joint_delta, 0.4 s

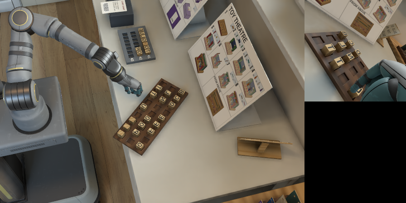R joints -84 63 -94 129 74 39 -12, 461 -4 60, 2 0 -100, 82 -57 1, 14, tips 13 21 104, 13 59 105, 5 37 62. Torso joints 403. Base. Camera 290 -796 1255, 16 52 -84, 97 -26 3

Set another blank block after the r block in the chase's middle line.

R604482503542505477484499t500500500i500500500m500500500 B500500500
